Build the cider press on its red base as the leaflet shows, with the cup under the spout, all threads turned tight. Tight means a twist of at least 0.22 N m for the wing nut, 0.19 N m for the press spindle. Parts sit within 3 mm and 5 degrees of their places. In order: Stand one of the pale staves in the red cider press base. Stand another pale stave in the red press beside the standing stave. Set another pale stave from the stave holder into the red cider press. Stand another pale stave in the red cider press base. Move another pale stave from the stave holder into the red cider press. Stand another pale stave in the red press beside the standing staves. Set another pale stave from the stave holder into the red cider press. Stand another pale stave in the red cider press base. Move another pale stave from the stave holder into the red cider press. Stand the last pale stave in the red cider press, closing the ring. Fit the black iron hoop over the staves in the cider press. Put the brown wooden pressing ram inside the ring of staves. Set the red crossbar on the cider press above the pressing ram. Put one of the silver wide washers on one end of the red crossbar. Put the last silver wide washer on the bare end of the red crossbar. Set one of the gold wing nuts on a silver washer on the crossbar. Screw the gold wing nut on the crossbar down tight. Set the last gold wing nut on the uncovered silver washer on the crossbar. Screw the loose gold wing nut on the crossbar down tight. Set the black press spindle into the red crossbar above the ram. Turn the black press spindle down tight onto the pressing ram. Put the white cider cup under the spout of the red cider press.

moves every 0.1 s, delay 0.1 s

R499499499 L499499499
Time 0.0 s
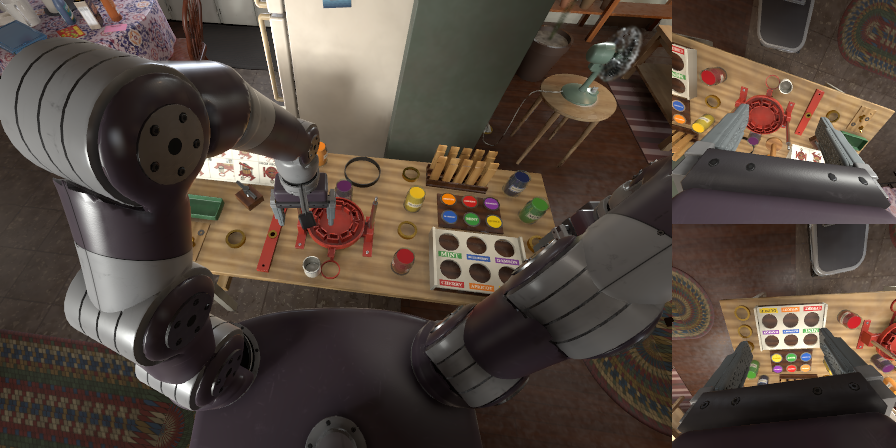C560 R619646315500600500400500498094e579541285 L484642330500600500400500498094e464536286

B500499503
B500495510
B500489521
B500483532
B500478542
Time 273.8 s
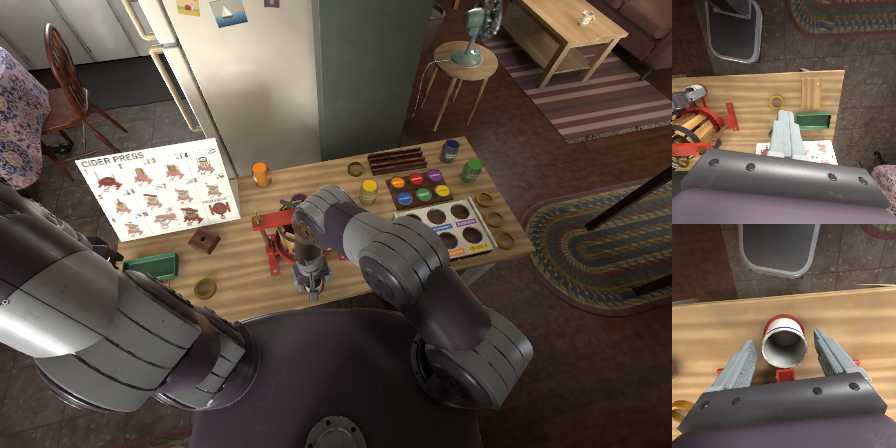C560 R482731327500600499406499466080e498605313 L393650296500600498400500498000e433541273

R504453494
R507451492500500500514
R516453492
R527457493
R536462493
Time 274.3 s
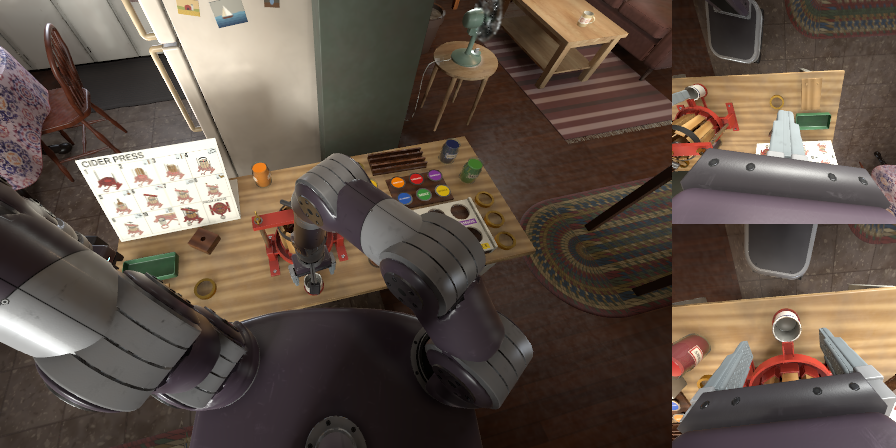C560 R487707324499600500406499465094e504581309 L393650296500600498400500498000e433541273

R540466494
R540468494
R539471494
R531477495
R521485497
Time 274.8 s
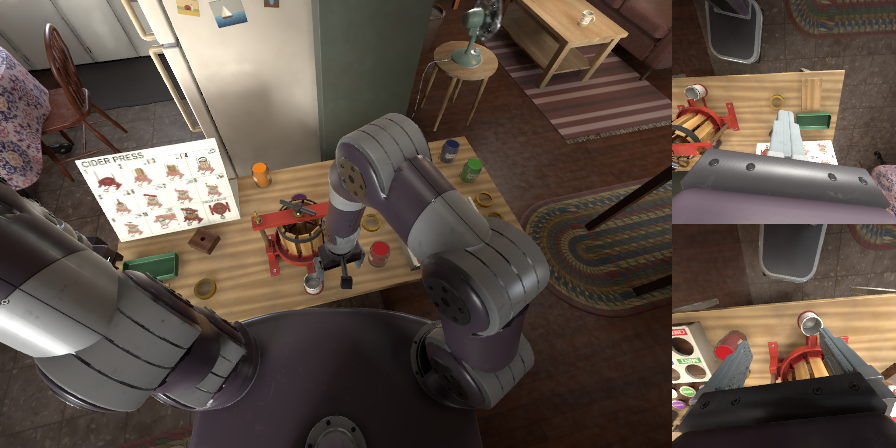C560 R506690322499600499406499465094e518565307 L393650296500600498400500498000e432541273

R511492498
R505497499
hold
L501499499
hold
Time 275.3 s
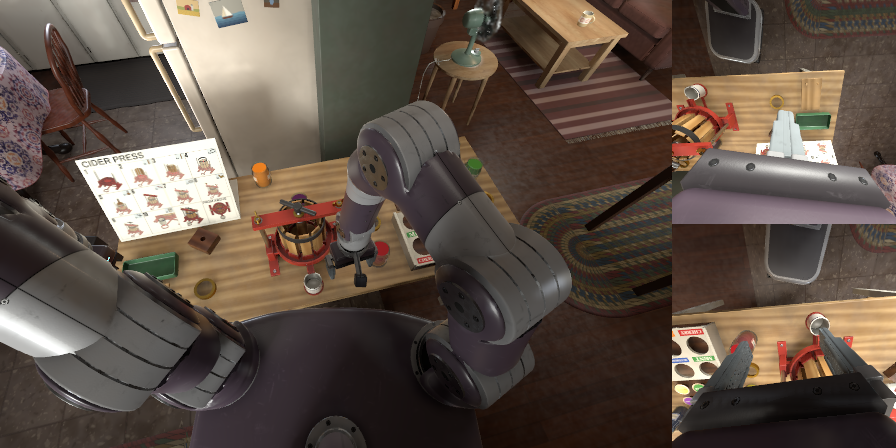C560 R509688321500600499406499466094e520563306 L393650296500600498400500498000e432541273

hold
L501499499500500500540
L501499499500500500540
L501499499500500500540
L502499499500500500540
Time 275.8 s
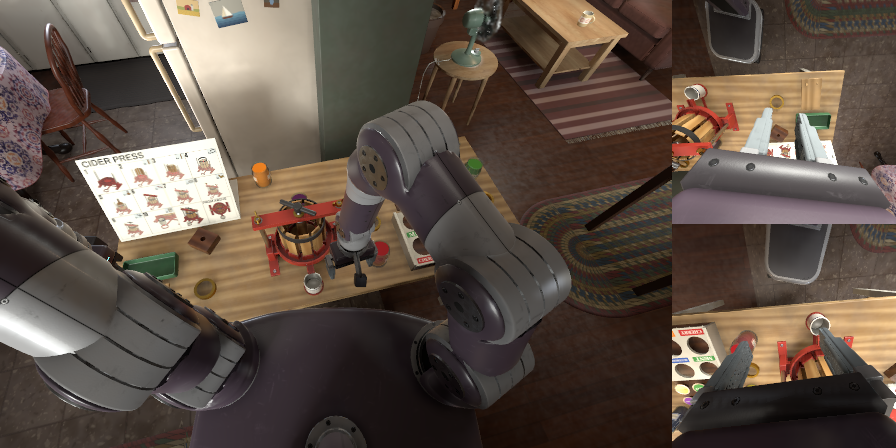C560 R509688321500600499406499466094e520563306 L393650296500600498400500498043e432541273

L502499499500500500540
L501499500500500500521
hold
L501499499
hold
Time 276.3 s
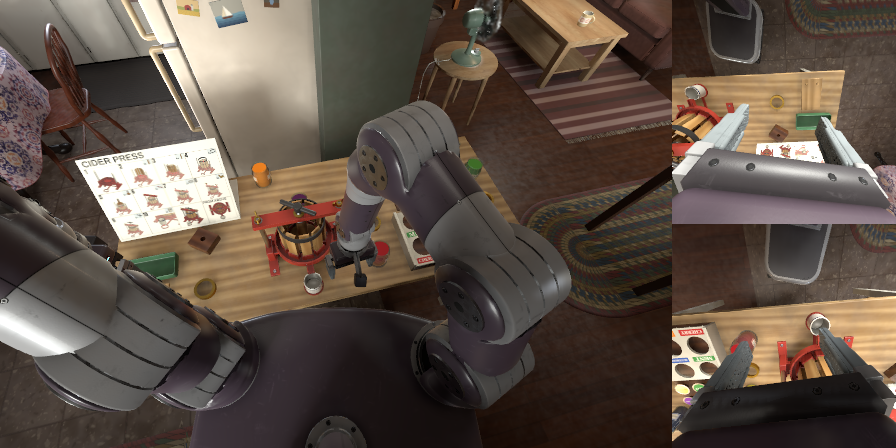C560 R509688321500600499406499466094e520563306 L393650296500600497400500498094e432541273

hold
hold
hold
hold
hold
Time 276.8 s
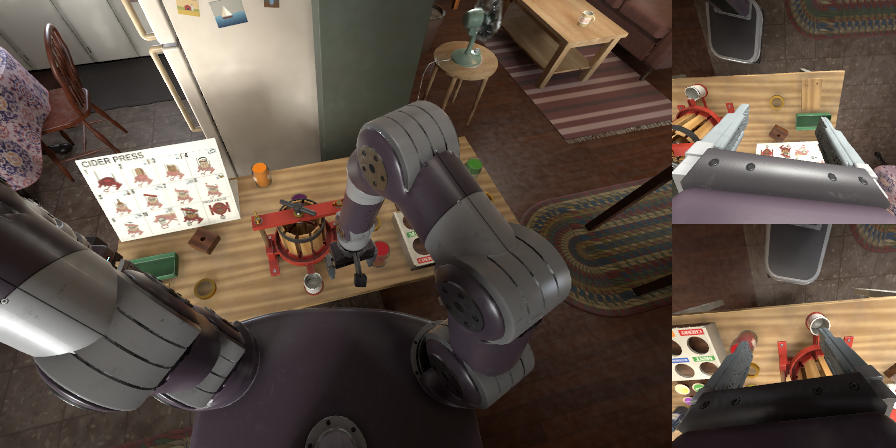C560 R509688321500600499406499466094e520563306 L393649296500600498400500498094e432541273

hold
hold
hold
hold
hold
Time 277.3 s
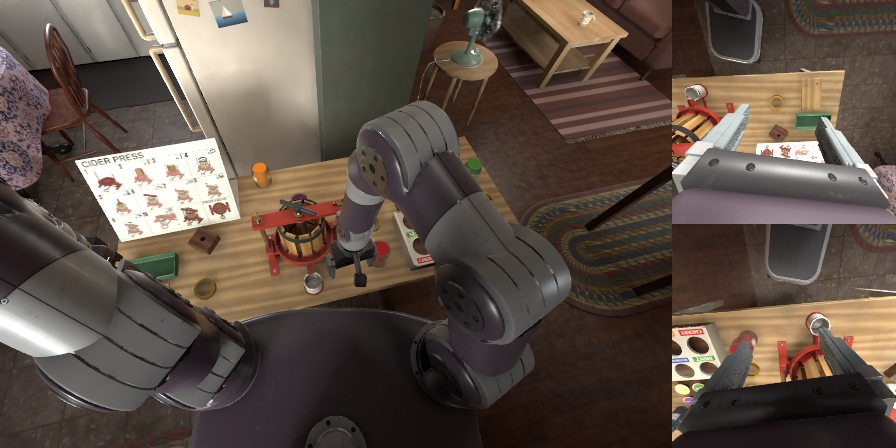C560 R509688321500600499406499466094e520563306 L393650296500600498400500498094e432541273

done
